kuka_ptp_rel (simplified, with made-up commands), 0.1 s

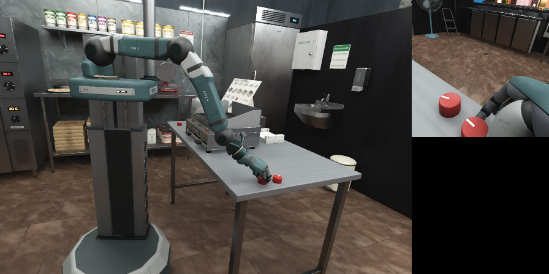R joints -73 81 73 -23 48, 228 674 802, -33 44 -84, 80 60 0, 18, tips 15 24 124, 14 70 125, 6 44 64. Torso joints 774. Base. Camera 1028 383 1205, -96 6 -29, 5 100 6

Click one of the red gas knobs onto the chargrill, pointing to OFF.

PTP_REL {A1 -0.01, A2 0.10, A3 -0.16, A4 0.07, A5 0.00}
GRIP(3.0)
